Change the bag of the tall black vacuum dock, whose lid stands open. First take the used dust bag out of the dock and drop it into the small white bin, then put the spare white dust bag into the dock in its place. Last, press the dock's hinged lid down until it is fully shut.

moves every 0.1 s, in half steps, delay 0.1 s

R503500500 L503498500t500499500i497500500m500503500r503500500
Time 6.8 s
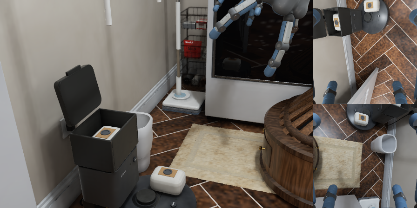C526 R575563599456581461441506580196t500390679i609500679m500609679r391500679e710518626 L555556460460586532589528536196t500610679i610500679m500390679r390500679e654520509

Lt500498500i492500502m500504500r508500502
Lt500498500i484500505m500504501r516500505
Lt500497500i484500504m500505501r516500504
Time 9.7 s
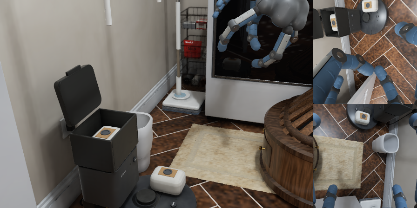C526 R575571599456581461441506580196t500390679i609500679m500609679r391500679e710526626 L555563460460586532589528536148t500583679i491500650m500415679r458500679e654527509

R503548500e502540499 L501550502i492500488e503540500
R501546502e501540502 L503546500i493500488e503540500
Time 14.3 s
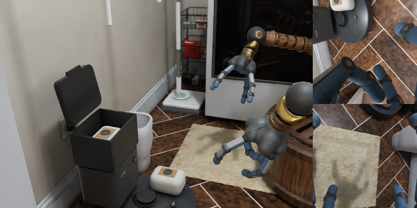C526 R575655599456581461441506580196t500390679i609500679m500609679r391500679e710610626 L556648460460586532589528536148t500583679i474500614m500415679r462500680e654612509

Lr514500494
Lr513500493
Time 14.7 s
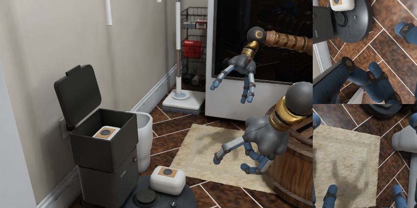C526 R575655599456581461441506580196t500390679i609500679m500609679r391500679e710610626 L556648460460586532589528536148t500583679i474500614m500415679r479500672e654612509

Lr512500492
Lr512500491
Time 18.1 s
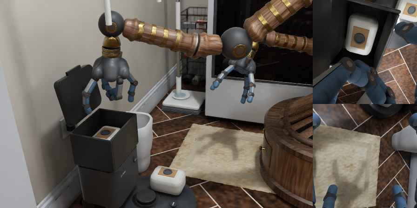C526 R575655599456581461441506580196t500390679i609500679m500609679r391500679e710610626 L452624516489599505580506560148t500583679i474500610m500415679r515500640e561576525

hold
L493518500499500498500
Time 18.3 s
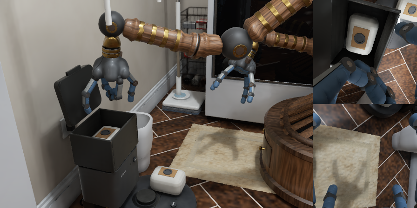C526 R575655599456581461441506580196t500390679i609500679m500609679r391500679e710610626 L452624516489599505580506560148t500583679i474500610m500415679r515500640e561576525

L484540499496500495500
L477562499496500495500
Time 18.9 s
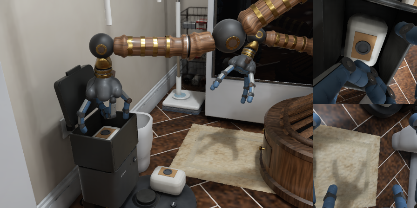C526 R575655599456581461441506580196t500390679i609500679m500609679r391500679e710610626 L446644516494600502580503560148t500583679i474500610m500415679r515500640e555569522

L494558505
L497548502
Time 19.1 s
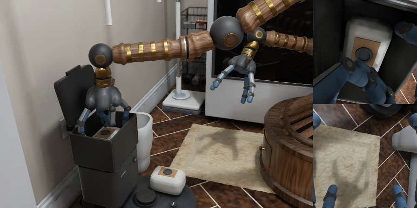C526 R575655599456581461441506580196t500390679i609500679m500609679r391500679e710610626 L445652517494600502580503560148t500583679i474500610m500415679r515500640e552566521

L498534501
L501516502
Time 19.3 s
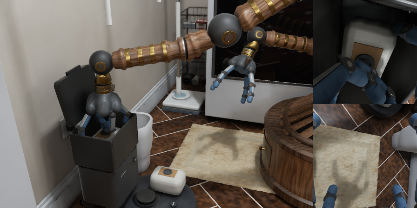C526 R575655599456581461441506580196t500390679i609500679m500609679r391500679e710610626 L444657517494600502580503560148t500583679i474500610m500415679r515500640e551564520

L501502502
hold
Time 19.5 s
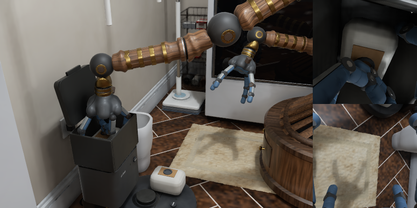C526 R575655599456581461441506580196t500390679i609500679m500609679r391500679e710610626 L444658517494600502580504560148t500583679i474500610m500415679r515500640e550563519

hold
Lt500482500m500512501
hold
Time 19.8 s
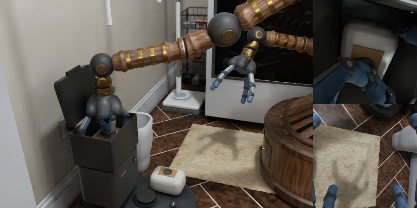C526 R575655599456581461441506580196t500390679i609500679m500609679r391500679e710610626 L444658517494600503580504560148t500583679i474500610m500415679r515500640e550563519

Lm500512500
Lm500512500
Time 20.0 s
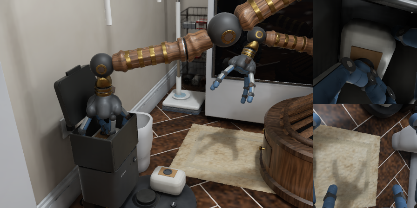C526 R575655599456581461441506580196t500390679i609500679m500609679r391500679e710610626 L444658517494600503580504560132t500573679i474500610m500421680r515500640e550563519

Lm500512500
Lm500512500
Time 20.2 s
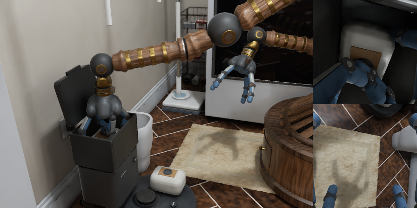C526 R575655599456581461441506580196t500390679i609500679m500609679r391500679e710610626 L444658517494600503580504560127t500571679i474500610m500424680r515500640e550563519

Lm500512500
Lm500512499
Lm500512499
Lm500512499
hold
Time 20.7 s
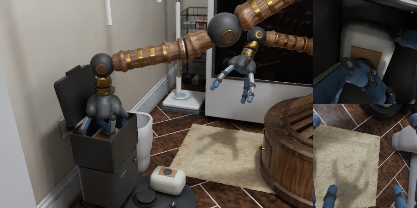C526 R575655599456581461441506580196t500390679i609500679m500609679r391500679e710610626 L444658517493600502580504560122t500571679i474500610m500429680r515500640e550563519

Lm500511499
L503496500
L504480499
L507462500
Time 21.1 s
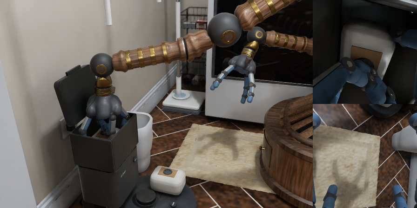C526 R575655599456581461441506580196t500390679i609500679m500609679r391500679e710610626 L444658517493600502580504560121t500570679i474500610m500430680r515500640e550563520

L509442498
L509428496
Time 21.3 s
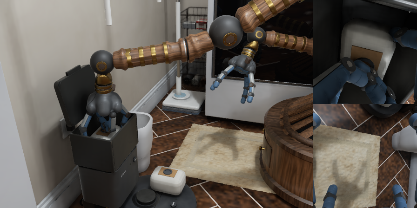C526 R575655599456581461441507580196t500390679i609500679m500609679r391500679e710610626 L445655517493600503580504560121t500571679i474500610m500430680r515500640e552566521

L512418496
L515412497501500502500
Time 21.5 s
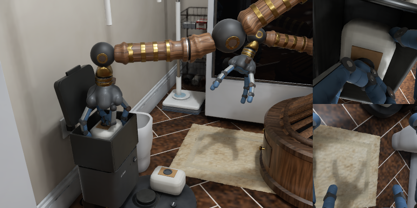C526 R575655599456581461441507580196t500390679i609500679m500609679r391500679e710610626 L446647516493600503580504560121t500571679i474500610m500431680r515500640e555569522

L516410495
L517414493501500502500
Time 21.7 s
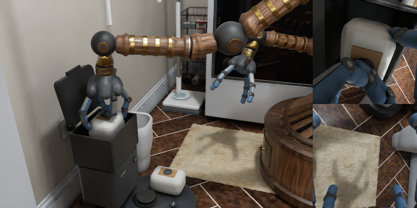C526 R575655599456581461441507580196t500390679i609500679m500609679r391500679e710610626 L447637516492600503580505560121t500571679i474500610m500431680r515500640e557572523

L514432495501500502500
L509454496
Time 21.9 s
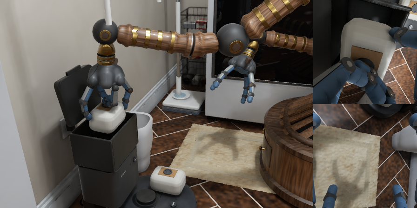C526 R575655599456581461441507580196t500390679i609500679m500609679r391500679e710610626 L449628515491600504580505560121t500571679i474500610m500431680r515500640e558573523

L504474499500500500500
L503490500
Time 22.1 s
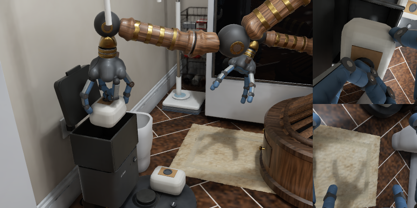C526 R575655599456581461441506580196t500390679i609500679m500609679r391500679e710610626 L450623515490599504580506560121t500571679i474500610m500431680r515500640e558573524

hold
hold
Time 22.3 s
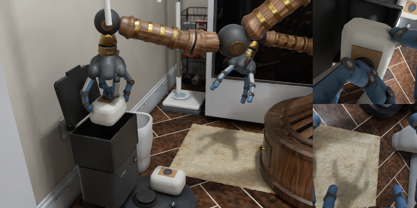C526 R575655599456581461441507580196t500390679i609500679m500609679r391500679e710610626 L450622515490599504580506560121t500571679i474500610m500431680r515500640e558574524

hold
hold
L515488514499500506500
